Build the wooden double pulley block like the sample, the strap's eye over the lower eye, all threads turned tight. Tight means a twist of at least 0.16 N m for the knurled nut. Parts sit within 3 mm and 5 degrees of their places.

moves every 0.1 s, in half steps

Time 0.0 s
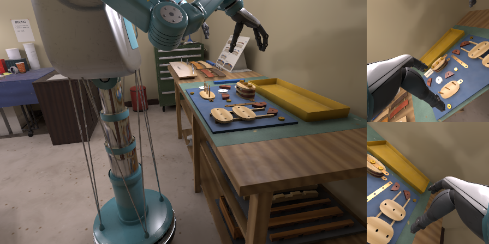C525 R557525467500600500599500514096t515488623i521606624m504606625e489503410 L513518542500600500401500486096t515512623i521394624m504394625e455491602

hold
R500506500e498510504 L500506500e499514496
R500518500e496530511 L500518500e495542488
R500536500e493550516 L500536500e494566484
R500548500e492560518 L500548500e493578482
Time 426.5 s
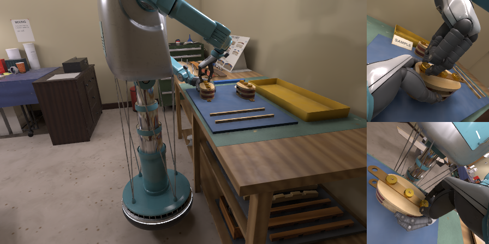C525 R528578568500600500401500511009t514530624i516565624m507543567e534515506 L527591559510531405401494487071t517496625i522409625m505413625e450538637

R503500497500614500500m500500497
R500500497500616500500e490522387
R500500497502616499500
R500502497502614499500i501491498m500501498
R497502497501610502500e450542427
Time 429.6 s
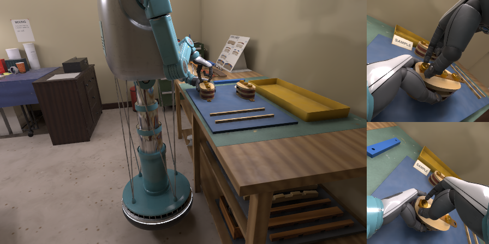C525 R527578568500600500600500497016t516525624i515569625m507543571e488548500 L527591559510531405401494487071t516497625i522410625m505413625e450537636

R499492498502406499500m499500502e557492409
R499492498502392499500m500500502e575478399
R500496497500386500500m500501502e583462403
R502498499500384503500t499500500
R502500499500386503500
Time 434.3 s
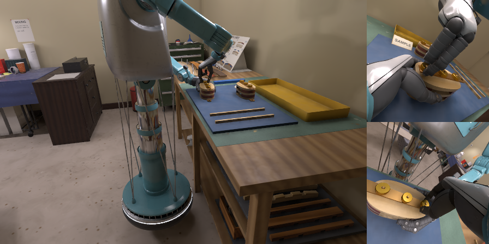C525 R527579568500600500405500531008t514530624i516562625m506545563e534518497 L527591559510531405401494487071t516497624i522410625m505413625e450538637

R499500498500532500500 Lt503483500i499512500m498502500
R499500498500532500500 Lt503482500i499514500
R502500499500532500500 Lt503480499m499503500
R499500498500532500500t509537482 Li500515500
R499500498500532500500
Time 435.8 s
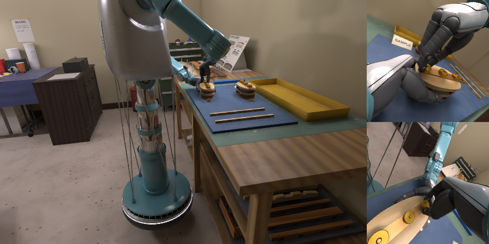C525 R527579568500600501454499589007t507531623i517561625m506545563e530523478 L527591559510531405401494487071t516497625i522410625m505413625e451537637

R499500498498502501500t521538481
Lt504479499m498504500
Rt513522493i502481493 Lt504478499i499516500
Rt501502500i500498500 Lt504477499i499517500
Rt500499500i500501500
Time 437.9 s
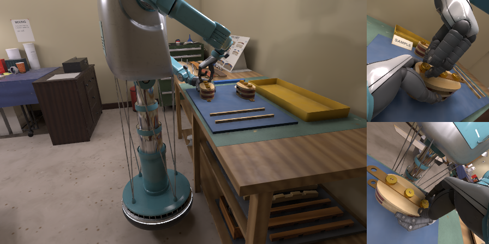C525 R528579568499600500400499503017t517524624i515570625m506543574e534515508 L527591559510531405401494487071t516497625i522410626m505413625e450537637

R498502501500422500500
R497504500500448500500
R500502500499476498500
hold
hold
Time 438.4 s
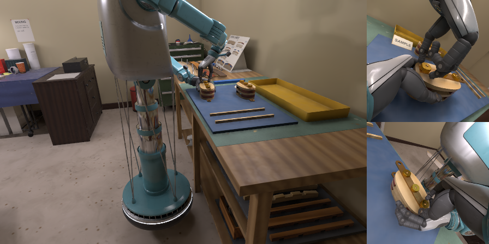C525 R527579568500600500411500454017t516524624i515570625m506543574e531512518 L527591559510531405401494487071t516497625i522410626m505413625e451537637

hold
Rt499504500i500495500
hold
Rt500504500i500495500
Rt500504500i500495500
Rt501504499i501495499
Rt502518494i503481493m500500498
Rt503532487i506469485m500500497
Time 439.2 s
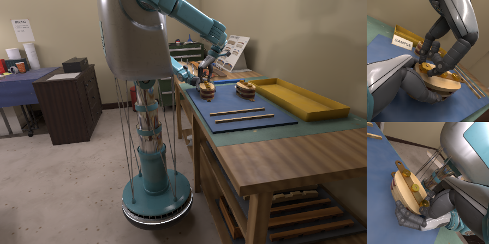C525 R527579568500600500411500455008t516529624i515563625m506543573e531513518 L527591559510531405401494487070t516496625i522410626m505413625e450537637

Rt504537483i507465482m500500497
R500500500500504500500t504537483i507465482m500500497
R500500500500514500500m500500497e508498488
R500500500500522500500m500500497
R500500500500524500500m500500497
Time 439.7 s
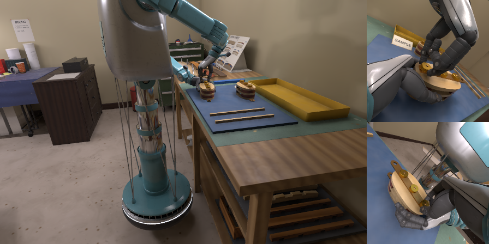C525 R527579568500600499407500463007t515530624i516562625m507544569e532513516 L527591559510531405401494487071t516497625i522410626m505413625e450538637

R499500498501524502500
R500500500501526502500m500500497
R500500500500526500500
R500500500500524500500t508537483m500500497
R500500500500524500500
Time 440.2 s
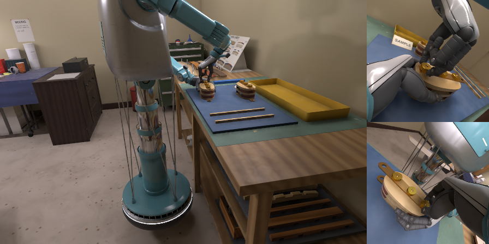C525 R527579567500600500401500485007t510530624i516562625m507544565e534515510 L527591559510531405401494487071t516497625i522410626m505413625e450538637

R500500500500526500500t511537482m500501498
R500500500500526500500
R500500500500526500500
R500500500500526500500t512537482
R500500500500524500500
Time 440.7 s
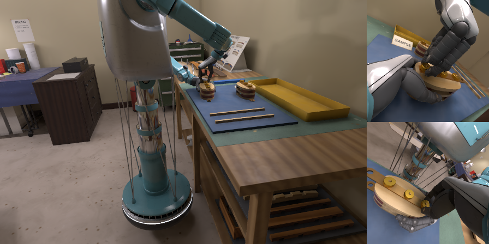C525 R527579567500600499400500509007t510531623i516562625m507545563e534517503 L527591559510531405401494487071t516497625i522410626m505413625e450538637

R500500500500524500500
R500500500502526499500t513537482
R500500500502526499500
R500500500501524502500e502500475
R500500500501524502500
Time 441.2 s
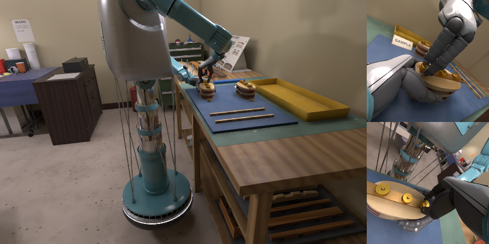C525 R527579568500600500405500531008t511530624i516562625m507545563e534518497 L527591559510531405401494487071t516497625i522410626m505413625e450537637

R499500498500526500500
R499500498500526500500t514537482
R500500500500526500500
R500500500500526500500
R500500500500526500500t517537482i506467483
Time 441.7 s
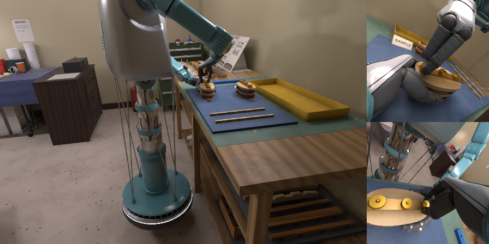C525 R527579567500600500416500554007t509531623i517562625m507545563e534519490 L527591559510531405401494487071t516496625i522410626m505413625e451537637

R500500500500526500500
R500500500500526500500
R500500500500526500500t518538481
R500500500500528500500
R500500500500528500500
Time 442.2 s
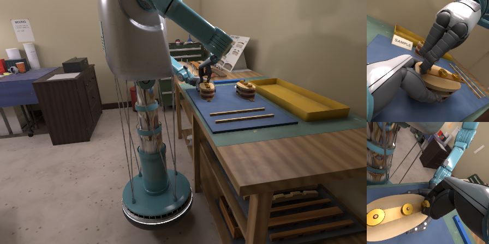C525 R527579567500600500430500572007t509530623i516562625m507545563e533521485 L527591559510531405401494487071t516496625i522410626m505413625e451537637

R500500500500526500500
R500500500500522500500t520538481i506468484 Lt505476498m498505499
hold
R501500502502506499500t523538480
Lt505478499i499516499
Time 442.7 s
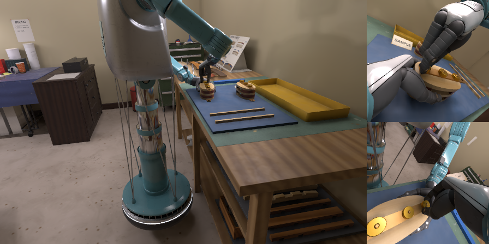C525 R527579567500600500439500579007t508530623i517562625m507545563e532522481 L527591559510531405401494488070t516496624i522409626m505412625e451537637

Lt505480500i499515500m498504500
Rt514523492i502480492 Lt505483500i499513500m498503500
Rt501502500i500498500 Lt505484500
Rt500499500i500501500
Rt500499500i500502500 Lt505483500i499514500
Rt500499500i500502500
Rt501498500i500502500
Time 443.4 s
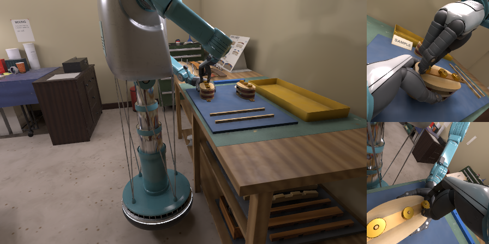C525 R527579568500600500439500580012t508527624i517564625m507545563e531522481 L527591559510531405401494488071t516497624i522409625m505412625e451537637

Rt503494500i499506500m500499504
Rt506495500i499507500m500499506
Rt506497500i499504500m500500506
Rt505500501i499500500m500500506
Rt504501501m499500505
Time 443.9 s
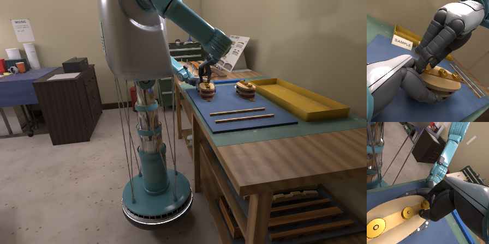C525 R527579568500600500440500580019t513523624i516570625m507544570e531522481 L527591559510531405401494488071t516497624i522409625m505413625e451537637

Rt504502501m499500504
hold
Rt504502500
Rm500500501
R499492498500490500500t504502500
R497474497498468501500
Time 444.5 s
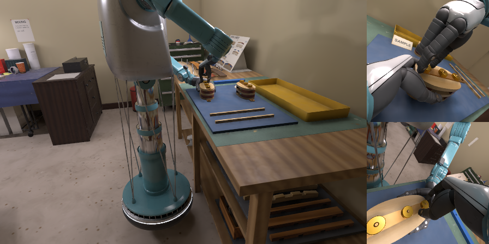C525 R527578567500600500435500576017t516524625i515570625m506543574e532521481 L527591559510531405401494487071t517497624i522410625m505413625e451537637

R498466486498442501500t504502500
R503478463500420500500t499500500 Lt504482500
R506494445500406500500
R504500436500400500500t498499500
R505500435500400500500e516476528
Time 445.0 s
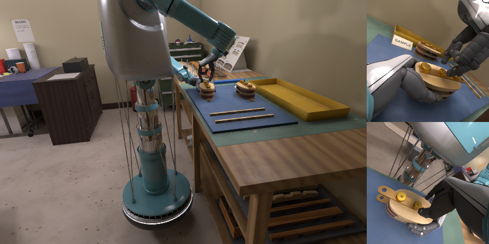C525 R527574555500600501400500507017t516525625i515570625m506543574e536516489 L527591559510531405401494487071t517497625i522409625m505413625e451537637

R504502434498400501500e515476524
R504506436497406500500t499500500e510482518
R503512445499418498500e506488510
R503520461499438498500 Lt503481500i499514500
R502526480498468501500
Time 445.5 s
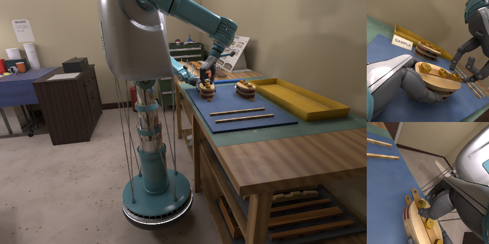C525 R528577542500600501420500440017t515524625i515570625m506543574e539511492 L527591559510531405401494487071t516497625i522409625m505413625e451537637

R500524494 Li499515500
Lt504479499i499516500m498504499
Lt504478499
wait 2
Rt500506500i500496500
hold
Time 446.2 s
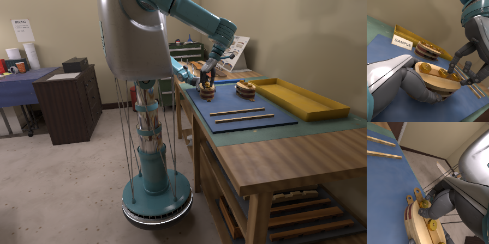C525 R528579541500600500421500439016t515525625i515569625m506543574e538513493 L527591559510531405401494487071t516497625i522410625m505413625e451537637

Rt500503500i500496500
Rt500500499i500495500
hold
Ri500498500
Rt501515496i501489496m500500499
Rt503530490i504475490m500500497
Rt505540482i507465481
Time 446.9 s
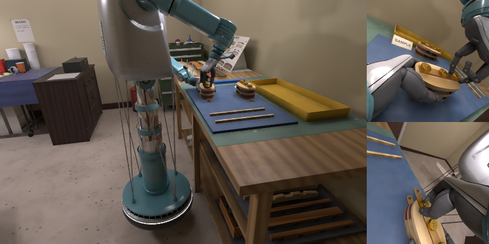C525 R528579541500600500421500439010t515528624i516563625m506543573e538513493 L527591559510531405401494487071t516497625i522410625m505413625e451537637

Rm500500497
R498500501500504500500t503534485i505469485m500500497
R500500503500514500500t504537482i507466482m500500497
R501500502500524500500i506466482m500500497
R500500500500526500500m500500497
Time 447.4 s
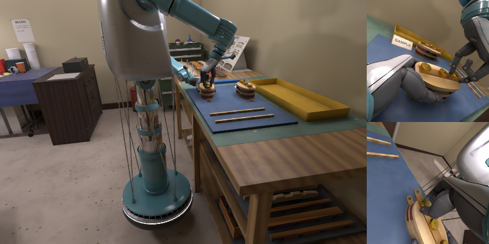C525 R529579541500600500415500447007t514530624i516562625m506544568e538513492 L527591559510531405401494488071t516497625i522410625m505413625e451537637

R498500501500526500500t506537483m500500497
R498500501500526500500
R498500501500528500500t508537483m500500497
R498500501500528500500
R500500503502526499500t511537483m500501498
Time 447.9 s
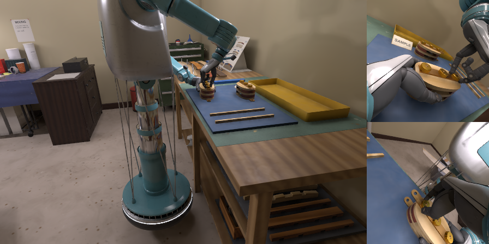C525 R528579541500600499405500469007t510531623i517562625m506544564e537514487 L527591559510531405401494488071t516497625i522410625m505413625e451537637

R500500500500526500500
R500500500500526500500
R500500500500526500500t513537482
R500500500500526500500
R501500502500526500500t516537483
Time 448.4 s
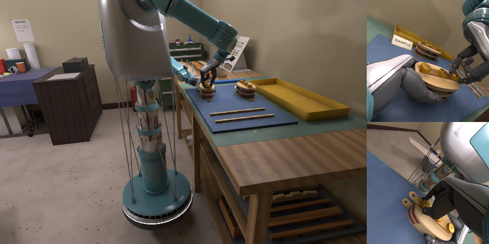C525 R528580541500600499401500490007t507531623i518562625m506545563e536515481 L527591559510531405401494488071t516497625i522410625m505412625e451537637

R501500502502526499500
R501500502502528499500t519537483
R501500502500528500500
R501500502500528500500
R501500502500526500500t520537482
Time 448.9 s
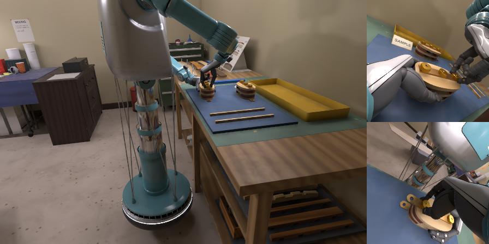C525 R528579541500600499401500516006t507531623i518561625m506545563e535516476 L527591559510531405401494488071t516496625i522410625m505412625e451537637

R501500502502526499500
R501500502502528499500t521537482e496496474
R500500500500528500500
R502500499500528500500
R502500499500528500500t521538481i505467483
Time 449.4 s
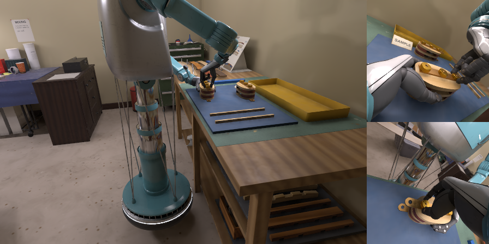C525 R528579541500600499408500539007t508531623i518561625m506545563e533516470 L527591559510531405401494488071t516496625i522409625m505412625e451537637

R500500500500522500500
R500500500500512500500 Lt503480499i500516500m498504500
R503500500t522539480i506468484
hold
hold
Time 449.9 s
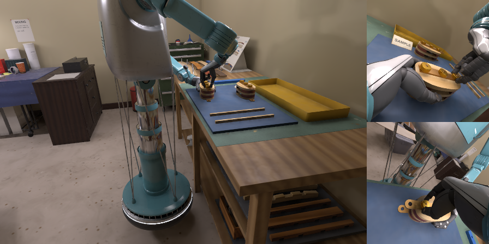C525 R528579541500600499411500547007t509531623i516562625m506545563e532516467 L527591559510531405401494488071t516496624i522409626m505412625e451537637

Rt514523492i503481493 Lt503481500i499515500
Rt501502500i500498500 Lt503482500i499514500
Rt500499500i500501500 Lm498503500
Rt500498500 Lt503481500i499515500
Rt501498499i500501499
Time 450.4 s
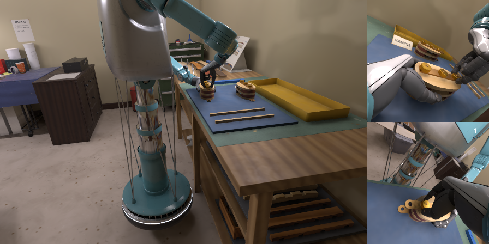C525 R528579541500600499412500547011t508529624i517565625m506545563e532516467 L527591559510531405401494487071t516497625i522409625m505412625e451537637

Rt501498500i500501500 Lt503480499m498504500
Rt503494500i499505500m500499504 Lt504478499i499516500
Rt504496501i498507500m500500506 Li499517500
Rt504497501m500500506
Rt503500501i499501500m500500506
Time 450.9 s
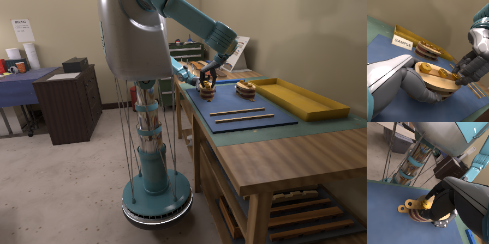C525 R528579541500600499412500548019t512523624i515572625m506544569e532516467 L527591559510531405401494487071t516496625i522410626m505412625e451537637

Rt503501500i500498500m500500502
Rt502501500m500500502
Rm500500502
Rt501494500i500505500m500499503 Lt502488500i500509500m499502500
Rt501493500i500506500m500500502 Lt500499500i500501500m500501500
Rt500494500m500500502 Lt500501500i500499500m500499500
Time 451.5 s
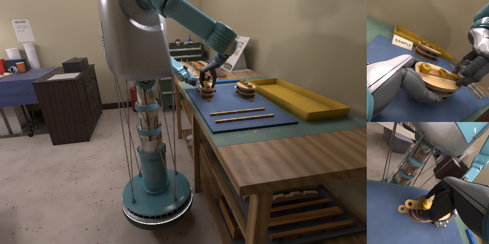C525 R528579541500600499412500548025t515519624i515575625m506543573e532516467 L527591559510531405401494487072t516498624i522409625m505413625e450537637

Lt500501500i500498500m500498500
Lt500501500i500498500m499497500
Lt500502500i500498500m499496500
Lt500508500i499493500m498487500
Lt500509500i499493500m498484500
Lt500506500i499495500m499489500
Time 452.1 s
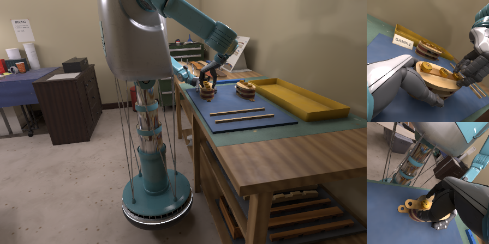C525 R528579541500600499412500548027t515518624i515576625m506543574e532516467 L527591559510531406401493487091t516506624i522401625m504400625e450537637

Lm500497500
R500488500 L501492507498502501500i500499500m500502500
R500466500 L502480527500504503500
R502444496500506500500 L503468547501508504500m500502500
R508432488500518500500 L503462558500510506500
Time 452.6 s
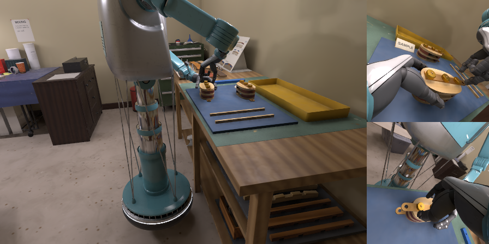C525 R528571540500600499414500551027t515518624i515576625m506543574e533513465 L528587566506531405401490491095t516508624i521398625m504398625e453533643

R519432473500536500500 L501454562500510506500
R531444453501558502500 L501446565500510506500
R539458441501574502500 L502436567
R540466436500580500500e455444401 L502426567498504501500
R542468438500582500500 L500426561
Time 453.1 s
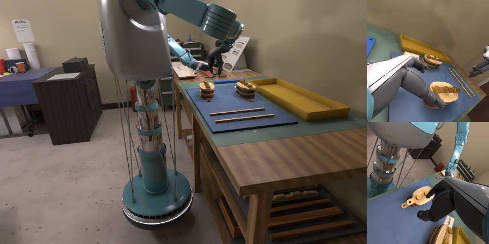C525 R538558527500600500457500590027t515518624i515576625m506543574e527502444 L528570583499531405401487496094t516508624i521398625m504399625e456514659

R542468438500582500500 L500438550
R539472441500576500500 L500460534
R534474450500566500500 L500482516
R524482464500548500500 L501496504
R511490482500524500500
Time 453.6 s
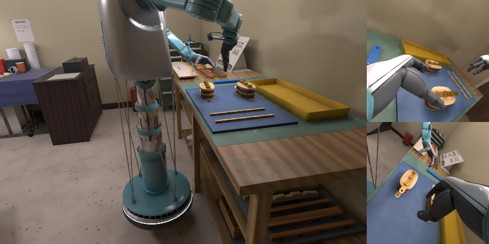C525 R546551514500600500514500599027t515518624i515576625m506543574e515488428 L527563589499531405401487497094t516508624i521398625m504399625e454505665

hold
hold
hold
hold
hold
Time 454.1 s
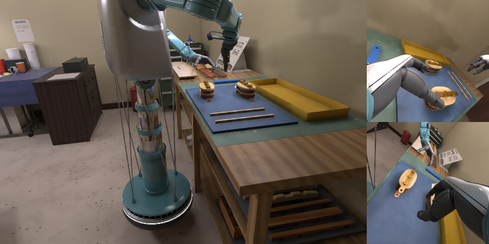C525 R546551514500600500515500599027t515518624i515576625m506543574e515487427 L528563589499531405401487497094t516508624i521398625m504399625e454505665

hold
hold
hold
hold
hold
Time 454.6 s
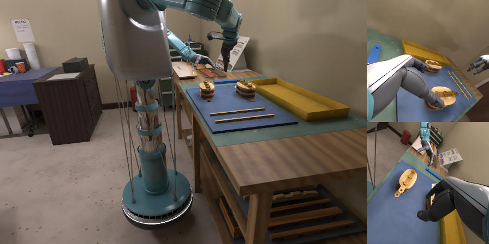C525 R546551514500600500515500599027t515518624i515576625m506543574e515487427 L528563589499531405401487497094t516508624i521398625m504399625e454505665

done
